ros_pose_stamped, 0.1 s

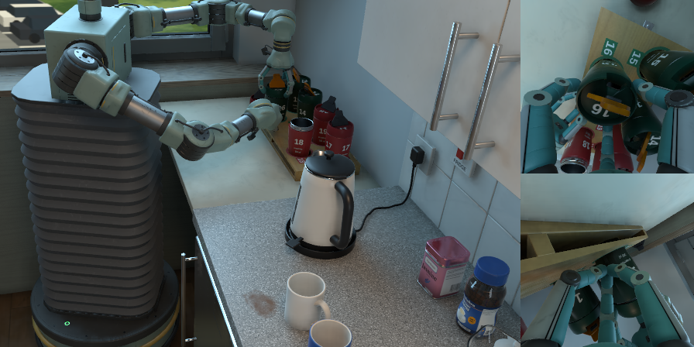R 575 206 920, 14 88 -45, -43 47 77, 0, tips 0 -8 146, 7 3 147, -6 3 147. L 585 274 997, 1 0 -100, 32 95 0, 78, tips 0 48 146, 43 -25 146, -38 -21 146. Base. Camera 589 -1719 1827, -2 86 -51, 100 6 6
right_pose: {position: {x: 0.5748, y: 0.2059, z: 0.9199}, orientation: {x: -0.153, y: 0.839, z: 0.492, w: 0.175}}
right_gripper: {position: 0.0000}
right_thumb: {thumb_x: 0.0000, thumb_y: -0.0083, thumb_z: 0.1462}
right_index: {index_x: 0.0066, index_y: 0.0030, index_z: 0.1467}
right_middle: {middle_x: -0.0064, middle_y: 0.0032, middle_z: 0.1468}
left_pose: {position: {x: 0.5853, y: 0.2743, z: 0.9973}, orientation: {x: 0.165, y: 0.986, z: -0.002, w: 0.003}}
left_gripper: {position: 0.0782}
left_thumb: {thumb_x: 0.0000, thumb_y: 0.0481, thumb_z: 0.1456}
left_index: {index_x: 0.0432, index_y: -0.0250, index_z: 0.1455}
left_middle: {middle_x: -0.0378, middle_y: -0.0210, middle_z: 0.1456}
base: {forward: 0.0000, left: 0.0000, turn_left: 0.000}

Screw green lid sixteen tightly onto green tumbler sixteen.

right_pose: {position: {x: 0.5759, y: 0.2061, z: 0.9193}, orientation: {x: -0.153, y: 0.840, z: 0.491, w: 0.175}}
right_thumb: {thumb_x: 0.0000, thumb_y: -0.0042, thumb_z: 0.1449}
right_index: {index_x: 0.0019, index_y: 0.0002, index_z: 0.1441}
right_middle: {middle_x: -0.0023, middle_y: 0.0013, middle_z: 0.1439}
left_pose: {position: {x: 0.5839, y: 0.2729, z: 0.9847}, orientation: {x: 0.426, y: 0.905, z: 0.001, w: 0.001}}
left_gripper: {position: 0.0635}
left_thumb: {thumb_x: 0.0000, thumb_y: 0.0176, thumb_z: 0.1384}
left_index: {index_x: 0.0059, index_y: -0.0035, index_z: 0.1330}
left_middle: {middle_x: -0.0019, middle_y: -0.0013, middle_z: 0.1310}
base: {forward: 0.0001, left: 0.0000, turn_left: 0.000}
